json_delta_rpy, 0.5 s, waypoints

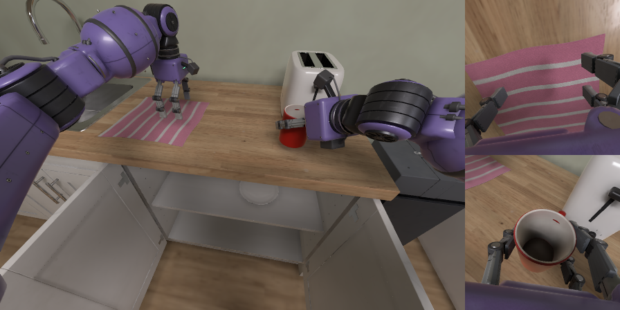R 656 -83 1009, 74 35 -57, 43 -90 0, 75. L 748 293 970, 0 0 -100, -100 2 0, 128. Camera 206 14 1282, 72 12 -68, 17 -99 0

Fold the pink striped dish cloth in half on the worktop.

{"right": {"position": {"x": -12.6, "y": 16.3, "z": 4.2}, "rotation": {"roll": -0.1, "pitch": 0.0, "yaw": 0.0}, "grip": 0.50}, "left": {"position": {"x": -1.5, "y": -2.5, "z": -23.3}}}
